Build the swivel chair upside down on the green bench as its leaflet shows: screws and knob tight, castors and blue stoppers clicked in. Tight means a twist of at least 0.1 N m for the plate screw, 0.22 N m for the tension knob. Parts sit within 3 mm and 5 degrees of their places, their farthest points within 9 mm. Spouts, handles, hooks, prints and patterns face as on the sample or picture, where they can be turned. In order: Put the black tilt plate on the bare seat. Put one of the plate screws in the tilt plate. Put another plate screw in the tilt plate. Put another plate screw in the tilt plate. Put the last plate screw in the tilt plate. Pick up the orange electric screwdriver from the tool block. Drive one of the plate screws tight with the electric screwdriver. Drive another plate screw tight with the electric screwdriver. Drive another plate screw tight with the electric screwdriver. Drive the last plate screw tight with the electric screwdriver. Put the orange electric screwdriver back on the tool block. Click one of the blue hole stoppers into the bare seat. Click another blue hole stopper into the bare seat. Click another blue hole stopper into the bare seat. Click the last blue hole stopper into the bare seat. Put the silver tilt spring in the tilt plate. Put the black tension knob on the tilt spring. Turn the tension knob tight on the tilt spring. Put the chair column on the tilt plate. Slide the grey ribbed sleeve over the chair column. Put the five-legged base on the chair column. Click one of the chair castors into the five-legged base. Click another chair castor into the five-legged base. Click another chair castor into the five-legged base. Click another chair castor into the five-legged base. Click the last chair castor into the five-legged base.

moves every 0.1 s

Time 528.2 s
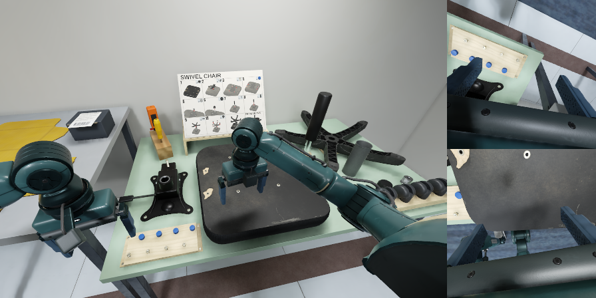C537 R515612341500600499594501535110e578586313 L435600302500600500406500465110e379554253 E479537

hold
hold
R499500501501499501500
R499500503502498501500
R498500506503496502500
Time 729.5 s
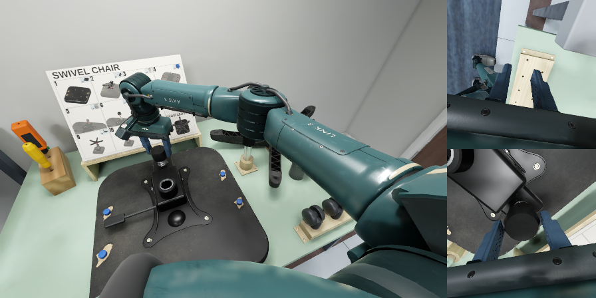C544 R449607355500600498400500509055e518549326 L374610225499600500462500592030e391514164 E478544

R500500500500444501500
R500500500500444501500
R500500500500444500500
R500500500500444500500
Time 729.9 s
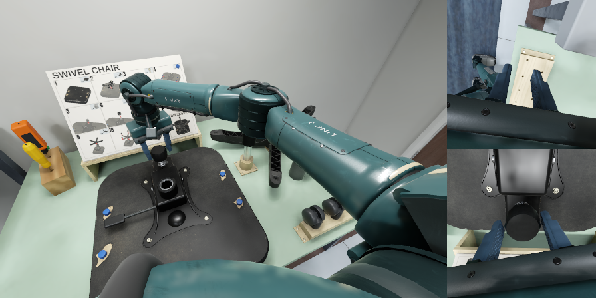C544 R449607355500600499427499432055e519548327 L374610225499600500462500592030e391514164 E478544

R500500500500444500500
R500500500500445500500
R500500500500445500500
R500499500499444500500
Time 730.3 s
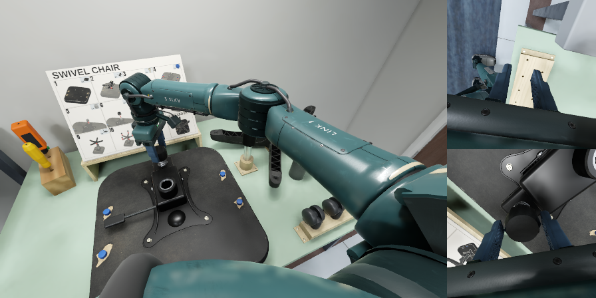C544 R449607355500600499501499400055e519548327 L374610225499600500462500592030e391514164 E478544

R500499501499444500500
R500500500500444500500
R500500500500449500500
R500500500500470500500
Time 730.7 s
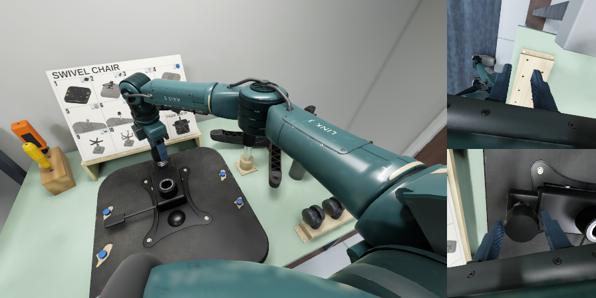C544 R449606355500600499573499432055e519547327 L374610225499600500462500592030e391514164 E478544

R500500500500490500500
hold
R500500500500500500460
R500500500500500500460
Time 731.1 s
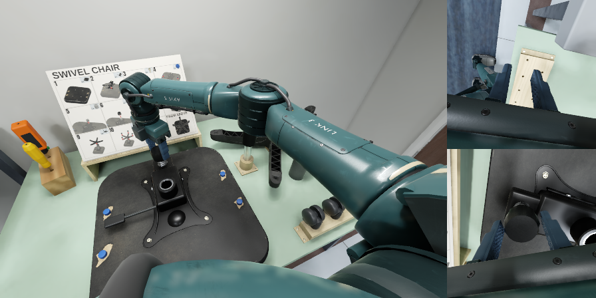C544 R449606355500600499579499439053e519547327 L374610225499600500462500592030e391514164 E478544

R500500500500500500460
R500500500500500500460
R500500500500505500490
R500500500500524500490
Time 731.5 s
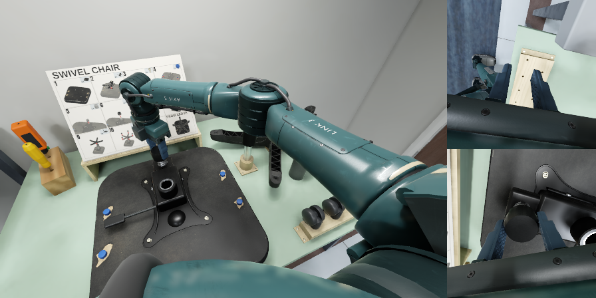C544 R449606355500600499577499437046e519547327 L374610225499600500462500592030e391514164 E478544

R500501500500543500490
R500501500500552500500e501505499
R499501500500553500500
R499501501500553500500
